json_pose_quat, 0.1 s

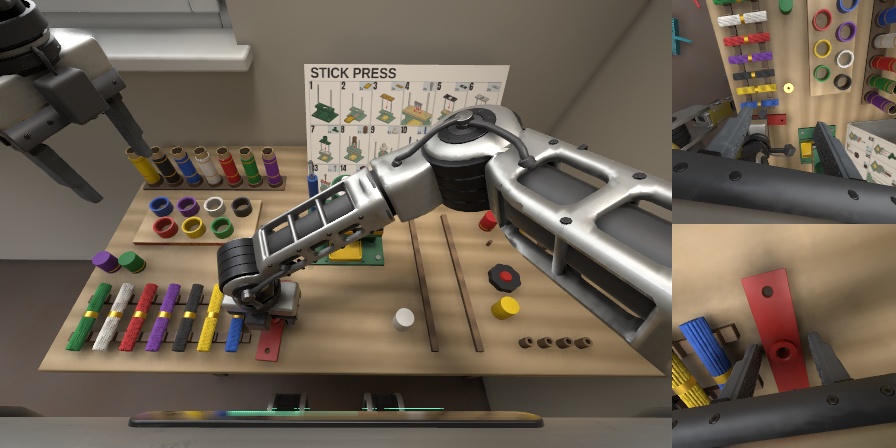R 264 116 13, 0 0 -100, -8 -100 0, 54. L 350 261 310, 0 0 -100, 94 -34 0, 69. Base. Head 0 55. Camera 112 0 536, 57 0 -82, 0 -100 0
{"right": {"position": [0.264, 0.116, 0.013], "rotation": [0.000, -0.999, 0.039, 0.001], "gripper": 0.054}, "left": {"position": [0.350, 0.261, 0.310], "rotation": [0.003, -0.819, -0.574, 0.000], "gripper": 0.069}, "base": [0.000, 0.000, 0.000], "head": [0.001, 0.961]}

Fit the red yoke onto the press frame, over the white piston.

{"right": {"position": [0.265, 0.116, 0.013], "gripper": 0.020}}
